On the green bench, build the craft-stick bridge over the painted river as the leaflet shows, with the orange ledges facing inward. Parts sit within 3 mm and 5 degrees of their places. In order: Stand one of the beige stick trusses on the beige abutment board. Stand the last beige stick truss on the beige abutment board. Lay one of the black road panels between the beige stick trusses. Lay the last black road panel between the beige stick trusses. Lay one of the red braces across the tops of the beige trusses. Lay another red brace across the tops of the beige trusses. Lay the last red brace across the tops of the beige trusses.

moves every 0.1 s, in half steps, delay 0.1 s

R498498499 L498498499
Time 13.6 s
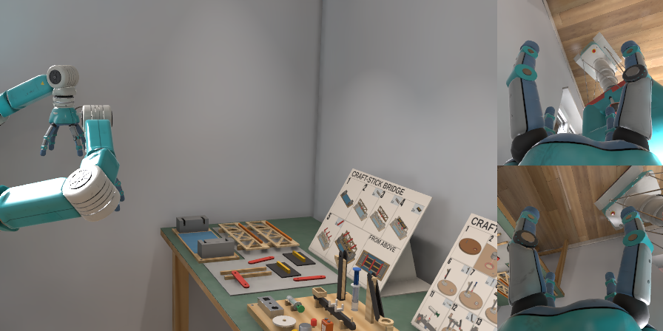C510 R408596641500600501424499565126t500427623i572500623m500572623r428500623e420575576 L368573706500600501576500435126t500573623i573500623m500427623r427500623e305549726

R498494499 L499494497
R499486497e499488497 L499484497e495480496
R499476497e497476497 L499474497e490464492
R499466497e495466496 L497464497e488454491
R498458499e496462499 L496460499e491450490
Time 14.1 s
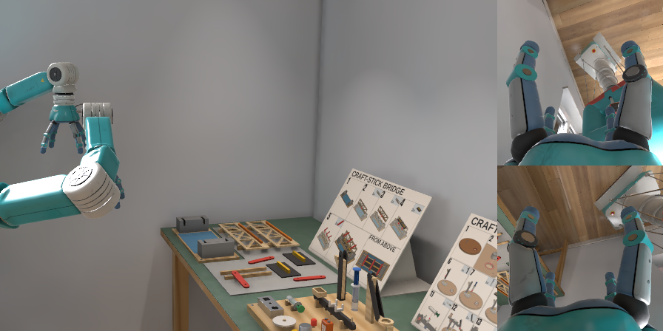C510 R408594641499600501424499565126t500427623i572500623m500572623r428500623e419572576 L369570706500600501576500435126t500573623i573500623m500427623r427500623e304545725

R498448499e499458502 L498450499e491444486
R498444499e500458504 L498444499e494444483
R498448499e499456502 L499446497e495448485
R499454497e499458497 L501454498e497454492
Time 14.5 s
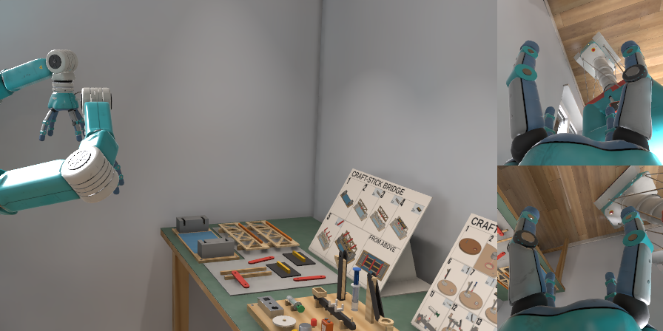C510 R408584641500600501424499565126t500427623i572500623m500572623r428500623e419563577 L368561706500600501576500435126t500573623i573500623m500427623r427500623e302534722

R499454497e499456497 L500454500e498456495
R500452500e498454499 L498454499e498456495
R500452500e498456499 L499452497e498456493
R498454499e498458499 L499454497e498454493
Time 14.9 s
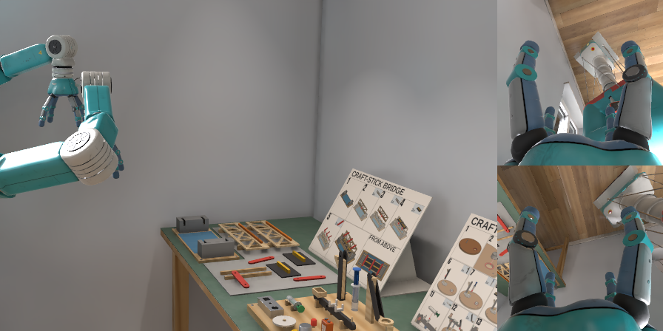C510 R408574641500600501424499565126t500427623i572500623m500572623r428500623e419553576 L368551706500600501576500435126t500573623i573500623m500427623r427500623e302524720

R498454499e498458499 L500452500e497452492
R498456499e499458497 L498454499e496452494
R498454499e499458497 L498454499e496452494
R499454497e498458499 L498454499e496452494
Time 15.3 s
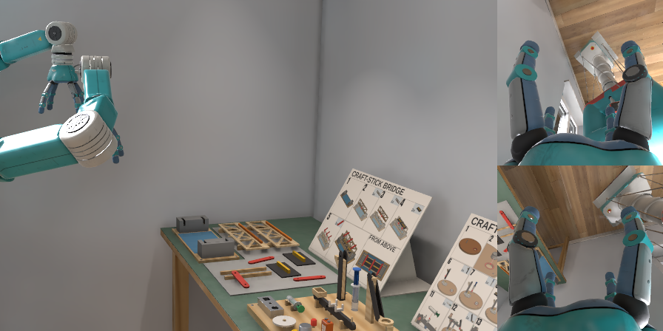C510 R408565641500600501424499565126t500427623i572500623m500572623r428500623e419544576 L368542706500600501576500435126t500573623i573500623m500427623r427500623e301514719

R501452498e500458500 L499452497e496454494
R500454500e498458499 L499452497501500498500e497454497
R498454499e498458499 L497452497e497456497
R498460499e499462497 L497456497e498460499
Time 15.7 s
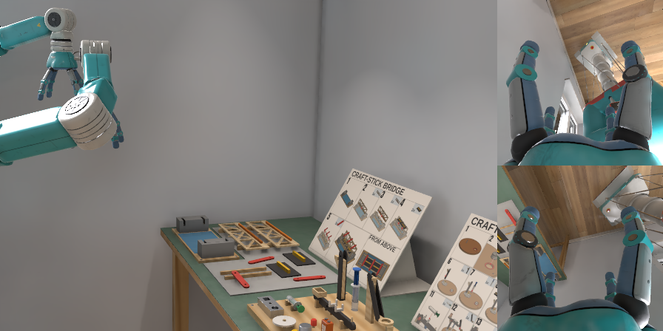C510 R408555641500600501424499564126t500427623i572500623m500572623r428500623e418535577 L368532706500600501576500435126t500573623i573500623m500427623r427500623e301503717

R499458497e499462497 L497454497e499460497
R500460500e499460497 L499456497e498460499
R498458499e500460500 L498454499502500501500e498458499
R498454499e500456500 L496452499e498456499
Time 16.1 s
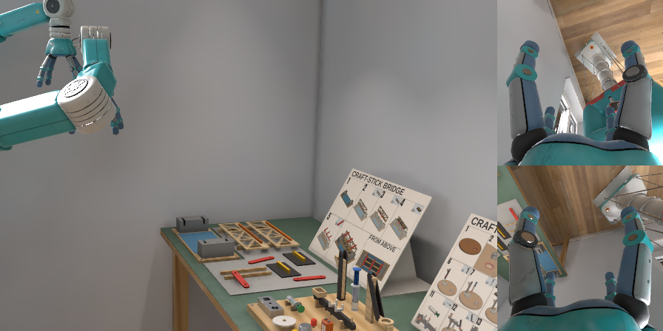C510 R408547641500600501424499565126t500427623i572500623m500572623r428500623e418526576 L368523706501600501576500435126t500573623i573500623m500427623r427500623e300495717

R498454499e499456497 L497454497e497454501
R499462497e498456495 L499462497501500498500e495456507
R499472497e497464492 L498470499e496466509
R500482500e499480497 L498480499e499480504
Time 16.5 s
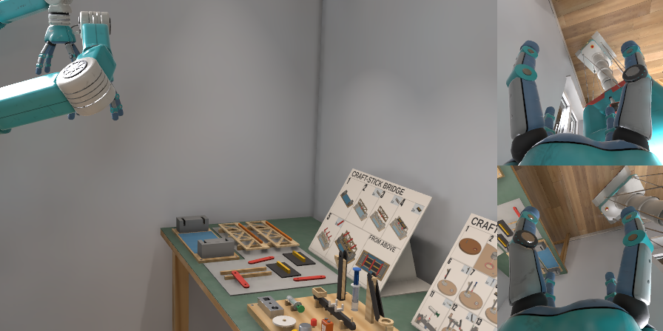C510 R408539641500600501424499565126t500427623i572500623m500572623r428500623e418517576 L368514705501600502576500435126t500573623i573500623m500427623r427500623e300485717

hold
hold
hold
hold
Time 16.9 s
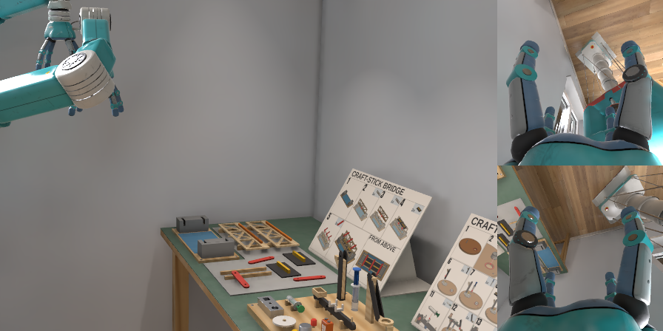C510 R408537641500600501424499565126t500427623i572500623m500572623r428500623e418514575 L368512706501600502576500435126t500573623i573500623m500427623r427500623e300483718

B500500498
B500500490
B500500476
R498496495 L498496495 B500500461
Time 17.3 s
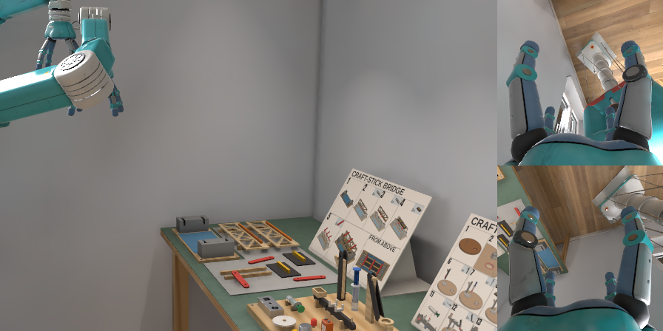C510 R408537640500600501425499566126t500427623i572500623m500572623r428500623e417514575 L369512705501600502575500434126t500573623i573500623m500427623r427500623e300483718

R497496492 B500498449
L500496496 B500497440
B500495432
B501494427
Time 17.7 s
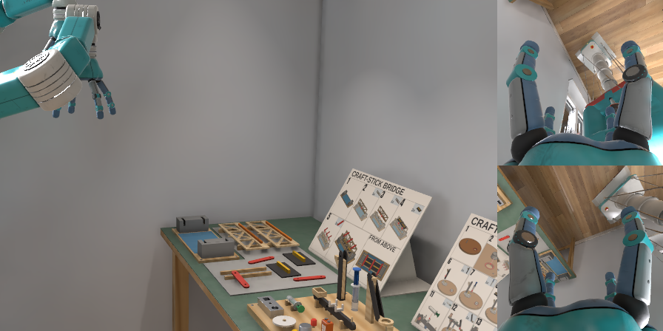C510 R405537622500600501436499577126t500427623i572500623m500572623r428500623e406514558 L376512692502600502564500423126t500573623i573500623m500427623r427500623e310483716

R499496497 L499496497 B501491427
B501489434
B500487441
B499484451
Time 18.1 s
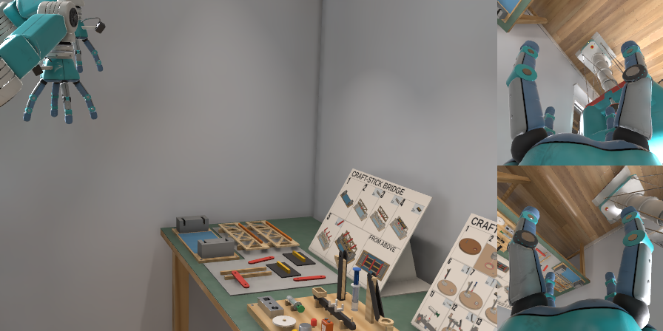C510 R397537598500600501454499589126t500427623i572500623m500572623r428500623e384514536 L385512673502600501546500411126t500573623i573500623m500427623r427500623e325483711

B497483462
L499498502 B497481473
R497496501 B497480481
R498496499 L496496499 B498479489
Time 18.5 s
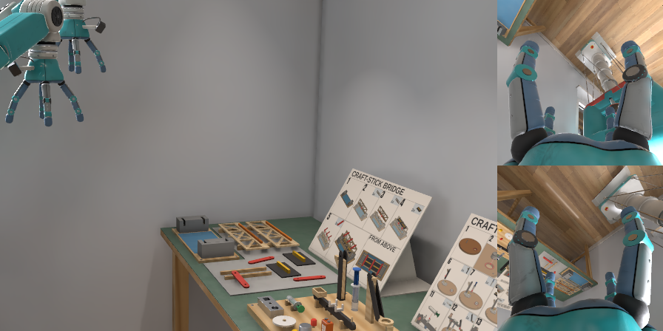C510 R392537589500600501463499593126t500427623i572500623m500572623r428500623e371514527 L388512665502600501537500407126t500573623i573500623m500427623r427500623e333483708

B500479484
B503478474
B507477467
B511475464
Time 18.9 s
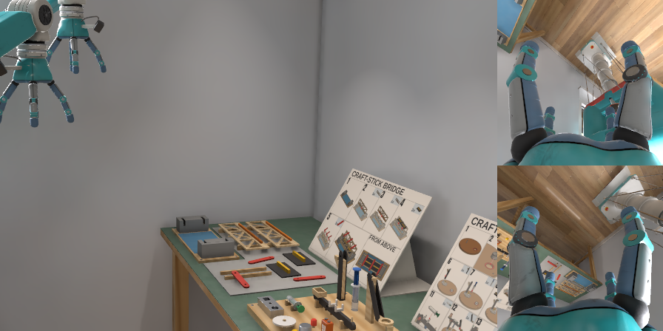C510 R388537582500600501471499596126t500427623i572500623m500572623r428500623e363514523 L389512658502600501529500404126t500573623i573500623m500427623r427500623e338483706

B514474461
R502498501 B516474455
B518472449
B519470446
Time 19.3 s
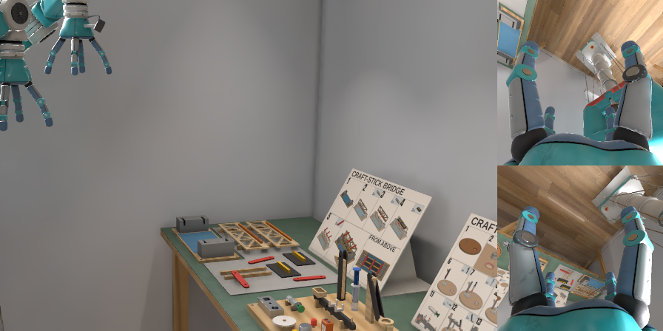C510 R382537570500600501486499599126t500427623i572500623m500572623r428500623e346514514 L396512644502600501514500401126t500573623i573500623m500427623r427500623e353483699

L501498496 B521468444
B523467443
B523465444
R498496499 B523463447
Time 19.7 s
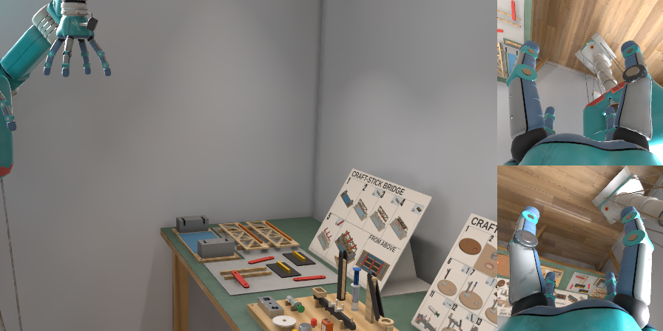C510 R369537552500600501511499599126t500427623i572500623m500572623r428500623e323514508 L401512621502600500489500401126t500573623i573500623m500427623r427500623e371483686

B523461453
B521460460
B518458469
R500498500 B514457480
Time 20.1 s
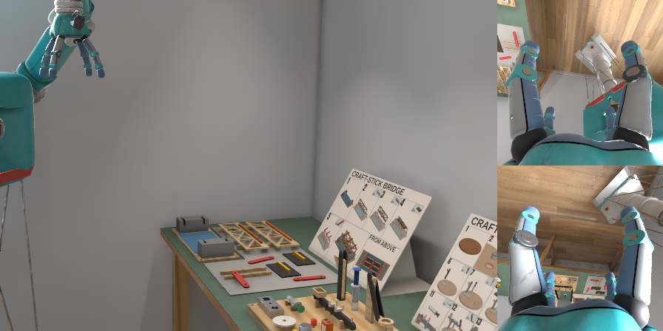C510 R358537541500600501530499595126t500427623i572500623m500572623r428500623e303514507 L402512603502600500470500405126t500573623i573500623m500427623r427500623e385483672

B511456492
L499496504 B508455503
R499496502 B506454514
B508454520
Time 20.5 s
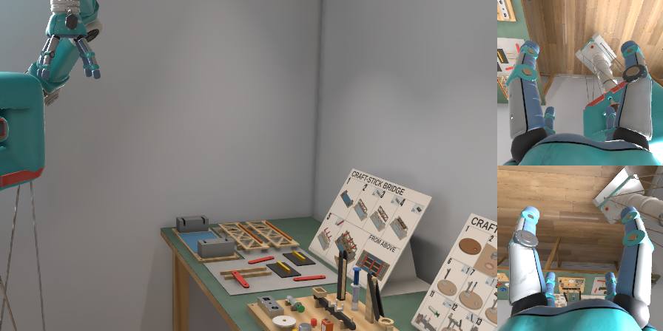C510 R355537537501600501537499593126t500427623i572500623m500572623r428500623e295514508 L403512596502600500463500407126t500573623i573500623m500427623r427500623e392483665

B516454523
B525455528
B534455533
B542457539
